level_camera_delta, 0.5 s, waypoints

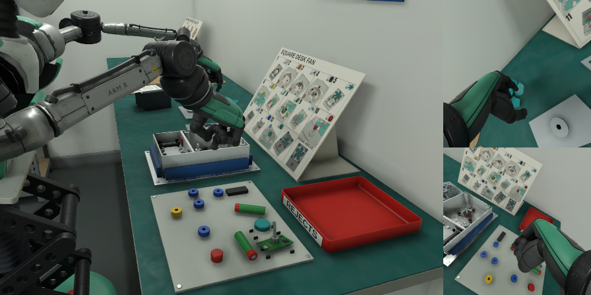R -9 276 613, -12 96 25, 91 0 42, 0, tips 21 44 80, 18 48 125, 6 43 74, -10 40 67, -22 39 60. L -40 354 1326, -5 99 11, -96 -2 -27, 30, tips 15 -15 124, 15 -78 125, 7 -44 74, -10 -40 66, -21 -39 60. Base. Camera 433, 1 42 91, 100 -2 0

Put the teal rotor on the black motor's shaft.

R504492468503501502500t500500500i500500500m500500500r500500500l500500500 L549540584518498504501t500500500i500500500m500500499r500500500l500500500 B500500500
